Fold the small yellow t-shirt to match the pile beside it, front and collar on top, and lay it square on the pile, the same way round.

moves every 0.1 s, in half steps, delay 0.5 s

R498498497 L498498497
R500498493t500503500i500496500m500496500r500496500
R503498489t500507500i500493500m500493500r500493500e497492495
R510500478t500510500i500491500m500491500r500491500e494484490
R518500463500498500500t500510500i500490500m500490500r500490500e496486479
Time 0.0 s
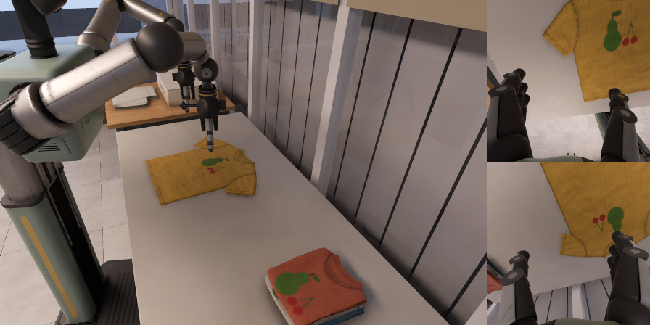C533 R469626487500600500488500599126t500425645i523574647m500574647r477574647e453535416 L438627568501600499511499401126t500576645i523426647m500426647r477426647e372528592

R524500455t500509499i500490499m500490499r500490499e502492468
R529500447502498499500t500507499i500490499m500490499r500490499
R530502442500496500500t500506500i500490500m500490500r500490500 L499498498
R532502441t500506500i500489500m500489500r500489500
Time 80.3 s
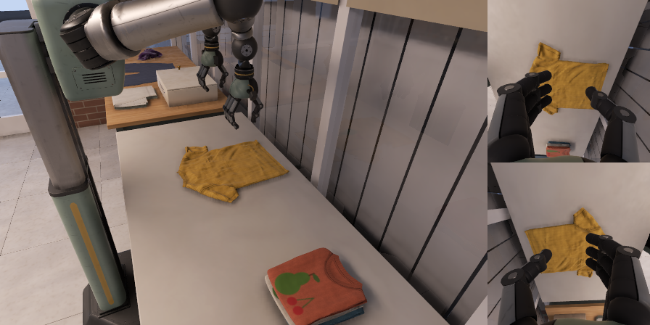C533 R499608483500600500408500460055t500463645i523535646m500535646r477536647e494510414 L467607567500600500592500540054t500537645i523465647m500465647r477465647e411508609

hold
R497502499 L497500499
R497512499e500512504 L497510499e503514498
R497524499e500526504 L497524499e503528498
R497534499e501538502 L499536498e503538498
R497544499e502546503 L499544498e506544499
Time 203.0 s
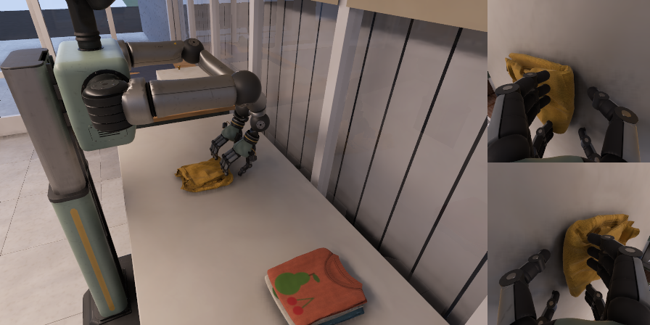C533 R488676506455588486420453462060t500461645i523537646m500538647r477537646e498571456 L477676532459588477582547534059t500539645i523462647m500462646r477462646e445574573

R494502499498500501500 L494502499
L494502499
Lt500501500
R496502498
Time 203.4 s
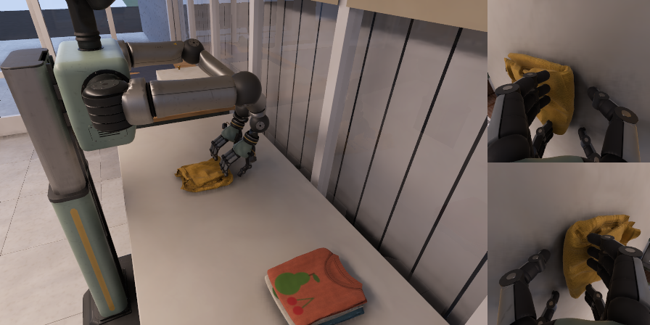C533 R488677506455588486420453462059t500461645i523537646m500538647r477537646e498571456 L476677532459588477582547534059t500539645i523462647m500462646r477462646e445574573

L497502499
Rt500498501
Lt500502501
L494502499t500503501
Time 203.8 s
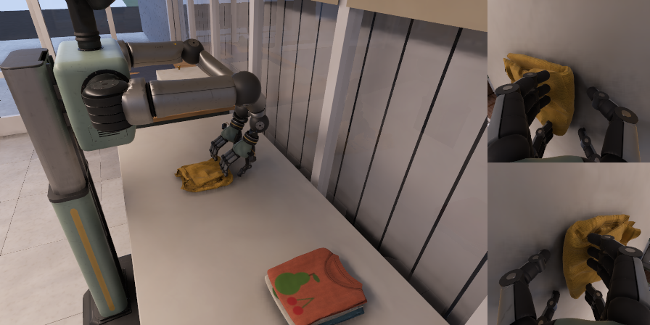C533 R488677506455588485420453463059t500461645i523537646m500538647r477537646e497572456 L476677531460589477582546534058t500539645i523462647m500462646r477462646e445574574

Rt500501500i500499500m500498500r500498500 Lt500500501i500502500m500502500r500502500
Rt500502500m500499500r500499500 Lt500498500i500501500m500501500r500501500
R493504497t500507499i500497500m500497500r500497500 L492502498t500493500i500503500m500503500r500503500
Rt500512498i500494499m500494499r500494499 L491502496t500488498i500506499m500506499r500506499
R492502495t500511498i500493499m500493499r500493499 L492502498t500489498i500507499m500507499r500507499
R493498497t500513498i500492499m500492499r500492499 L494500499t500487497i500509499m500508499r500508499
R493500497t500509499i500493500m500493500r500493500 L493500497m500507500r500507500
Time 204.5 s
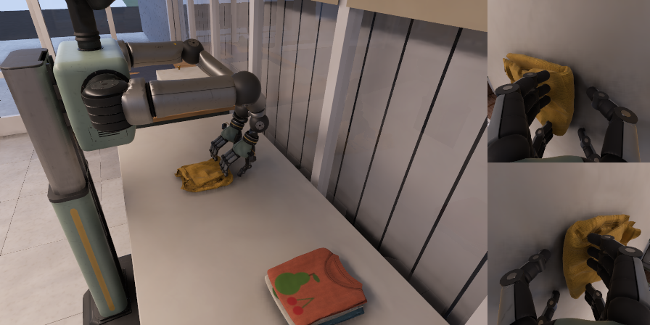C533 R488677506456588485420453463057t500462645i523537646m500537647r477537646e497572456 L476677532460589477582546534057t500538645i523463647m500463646r477463646e445574574

R493502497t500495502i500500501m500500501r500500501 L492502495t500505502i500500501m500500501r500500501
R491504496t500498502i500501501m500500501r500501501 L492504498t500503502i500500501m500499501r500499501
R491504496t500495502i500500501m500499501r500500501 L492504498t500506503i500500501m500500501r500501501
R492504498t500500501m500499500 L492506495t500501501r500501500
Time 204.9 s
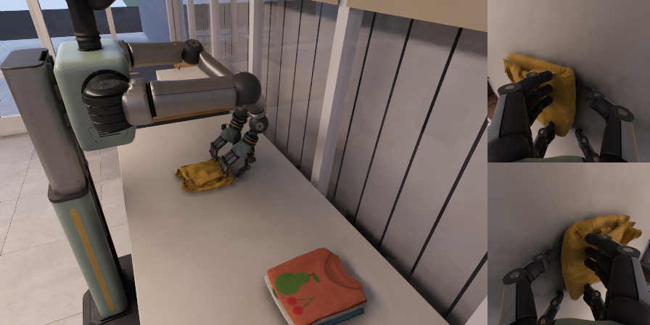C533 R487678505455588485420453463042t500472643i523531645m500531646r477531646e498572456 L475678531459588477582547534041t500527643i523469646m500469646r477469646e444575574

R492506498t500499500i500500501r500501500 L492506495m500500501r500501500
R492506495t500503500i500499500m500498500r500498500 L491506496t500497500i500503500m500502500r500502500
R492504495t500507499i500496499m500495499r500496499 L491504496t500493499i500505499m500505499r500504499
Rt500512497i500493498m500493498r500493498 Lt500492498i500505499m500506498r500505499
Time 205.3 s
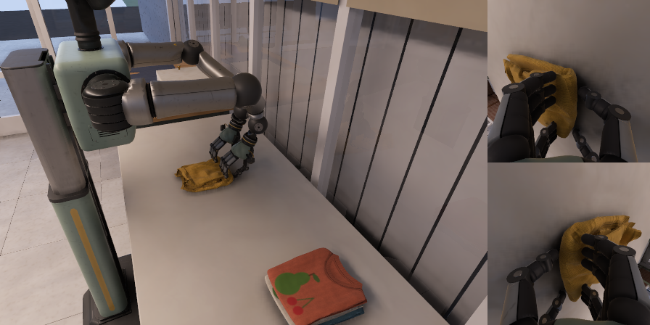C533 R486678505455588485420453463037t500474644i523529646m500529647r477528646e498573455 L474678531459588477582547534037t500526644i523472647m500471646r477471646e444575575

R493500497t500513496i500492498m500492498r500492498 L493500497t500489497i500507498m500508498r500507499
R493500497t500511497i500493499m500493499r500493499 L493498497t500489497i500507499m500507499r500507499
R493502497i500494500m500494500r500494500 L493500497t500491497i500507499m500506499r500507499
R492504495t500506499i500495500m500495500r500495500 L493504497t500493498i500506499m500505499r500506499
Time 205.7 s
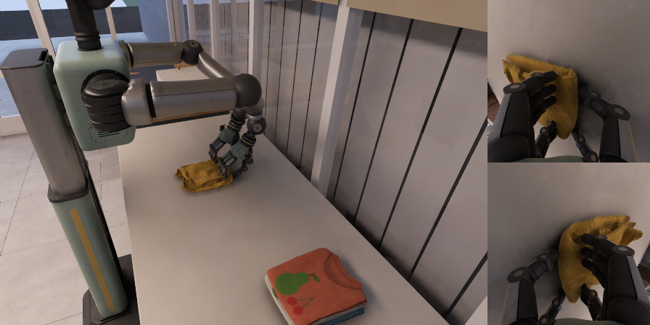C533 R485679505455588485420453463033t500476644i523528647m500527647r477527647e498573454 L473679530460589477582546534033t500523644i523474647m500473647r477473646e444576575

R492504495t500505499i500495499m500495499r500495499 L493504497t500494498i500505499m500505499r500505499
R493504497t500505499i500495499m500494499r500495499 L492504498i500505499m500505499r500504499
R493504497t500505499m500494499 L492504498t500495499m500506499r500504499
R493504497i500497500m500494499r500497500 L493506497t500495499
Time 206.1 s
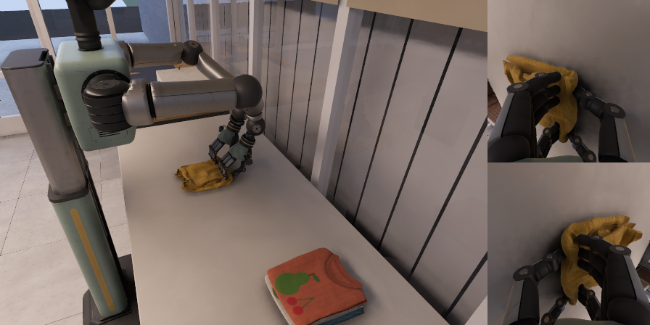C533 R484679504455588485420453463012t500489641i523519645m500519645r477519645e498573454 L472679530459588477582547534014t500513641i523481645m500481645r477481645e443576576

Rt500505499i500497500m500493499r500497500 L493504497i500504500
Rr500497500 Lt500495499m500505499r500503500
Rt500505498i500497499m500492498r500496499 Lt500495499i500504499m500506499r500504500
Rt500506498 Lt500494498
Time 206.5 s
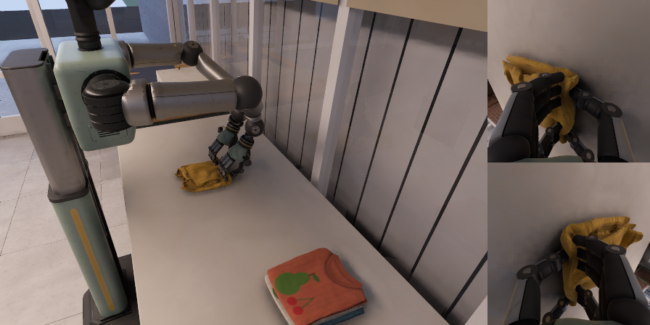C533 R483680504455588485420453463006t500493640i523514644m500516645r477513644e498574454 L471680530459588477582547534009t500510640i523485645m500483645r477485645e443577576

Rm500491498 Li500505499m500507499r500505499
Ri500498500 Lt500494498m500507498
Lt500493498
Rr500497499 Lm500507498
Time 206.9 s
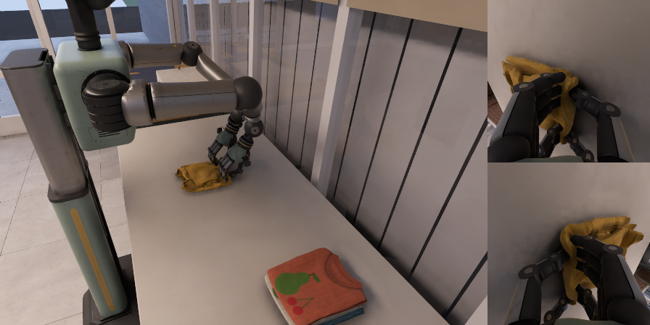C533 R482681504455588485420453463005t500494641i523511644m500516646r477511645e498574454 L471681529459588477582547534006t500508641i523487645m500484646r477487645e443577576

Rt500507497i500497499r500496499 Li500505498r500505498
L496502498t500493497i500506498m500508497
Rm500490497
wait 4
R498500497
hold
hold
R496498498 L496498500
R496496498 L494494499
R495490496 L494488499
R493482497 L493482497t500492497
R493474497 L493474497r500505499
R491468496502500499500 L492468495
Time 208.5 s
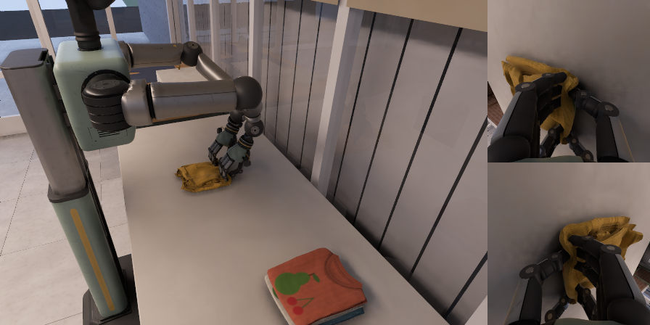C533 R482680504455588485420453463004t500494641i523509644m500516647r477510645e498574453 L471681529459588477582547534005t500507642i523488645m500484646r477487645e443577577

R488462496 L490462495502502499500m500509498
R490458495501500497500 L488458496
R487456494 L488456496501500497500i500505498e491466508
R487454494 L487454494t500491496r500504498e493458507
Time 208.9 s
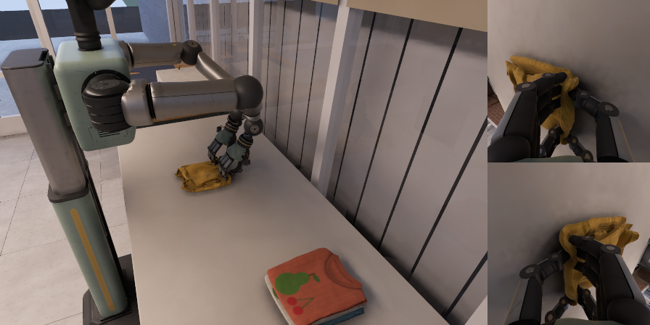C533 R482678503455588485420453463004t500494641i523509644m500516647r477509644e499572452 L470678529459588477582547534005t500507642i523489645m500484646r477488645e442575578

R484456493501500497500 L484454493501500497500e491460508
R481456493502500496500 L482456490502500496500
R480458491503500493500 L479458489501500494500m500510497r500504499
R480458491505500492500 L480458491502500492500
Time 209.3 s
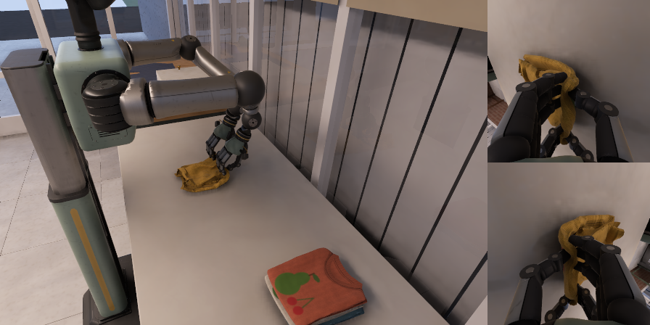C533 R480670502456589486419454462004t500494641i523509644m500516647r477509644e500567447 L468670528460589478582546534005t500508642i523489645m500484647r477489645e440569581

R479458492505502492500 L479458492504500491500
R478458490505502490500t500507497 L479456492504498491500
R479458492505500490500 L480458491504498491500i500505499
R482458494505500490500 L483458492505500490500
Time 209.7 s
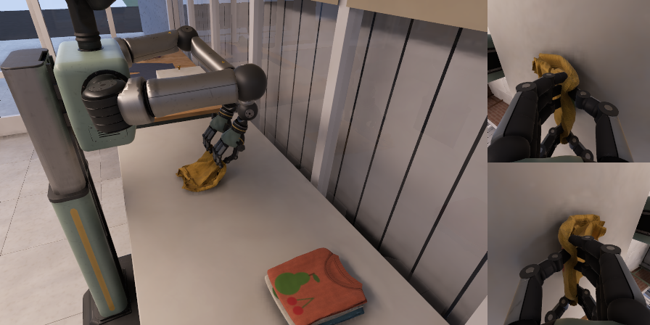C533 R476659501459591487418458462004t500494641i523509644m500516647r477509644e501561442 L465659526463591479584542534005t500508642i523489645m500484647r477490645e437561584

R487458494505500490500i500498500m500490497 L487458494504500488500
R492458495504500491500e495466484 L492458495504500488500i500505498
R493456497504500491500r500497500 L493456497504500491500r500504499e486454499
R496456500505502490500t500508497 L496454498504500491500e484444493
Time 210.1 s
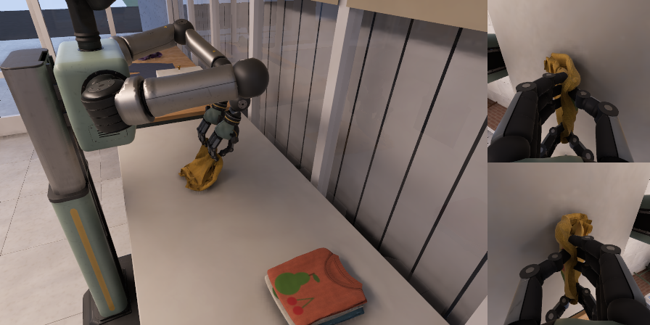C533 R473651499465593491415465461004t500494642i523509644m500516647r477509644e501556436 L461652525470593481586536536005t500508643i523489645m500485647r477490645e433556589

R497456499505502490500i500498499e487460487 L497454499504500491500e482452497
R498454497505500490500i500497499m500489496r500497499e482448490 L497456499504498491500i500505498r500504498
R496454498505500490500e482452490 L496456498505498490500
R496456500504500491500t500509496 L496456498505500490500
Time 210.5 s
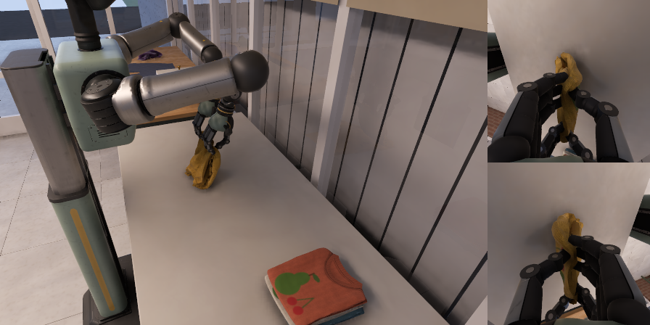C533 R470641498474596495412474460004t500494642i523508645m500515647r477508644e500549432 L459641524479596484589526537005t500508643i523490646m500485647r477490645e429548590

R496454500504500491500m500488496 L499454498504500488500
R496456498505502490500 L499454498503500489500
R497456499505502490500r500497499 L497454499504500491500
R496456498505500490500 L496456498505500490500
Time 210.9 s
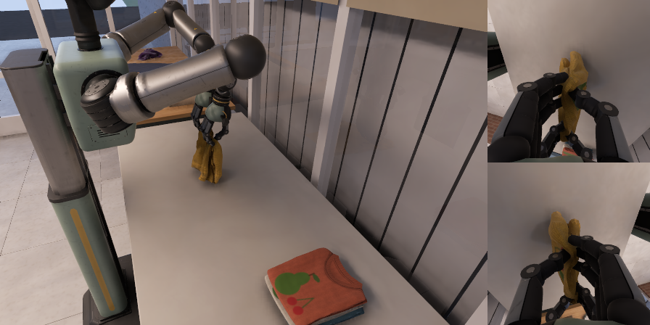C533 R471633498481598499410482460004t500495642i523508645m500516647r477507645e496539428 L459633524485598487590519539005t500508643i523490645m500485647r477491645e425539590

R497460499504500491500 L496462498505498490500e479462492
R496468498502500492500i500497499 L497468499504498491500e476456487
R497474499503500493500e487476494 L499472498503500493500e480468491
R497480499503500493500e484474493 L497478499502500496500e490484495
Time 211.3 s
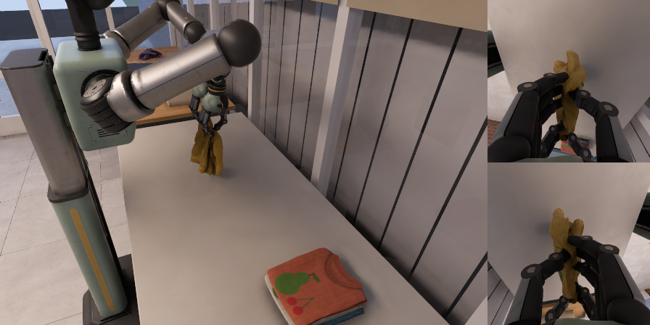C533 R470624498488599502409490460003t500495642i523507644m500516647r477507645e494533425 L459623524493599490592510539005t500508643i523491645m500485647r477491645e421533591

R499486498e486478497 L499486498501500497500
R497490499501500497500e489482497 L499492498
Re494490499 L498494501
hold
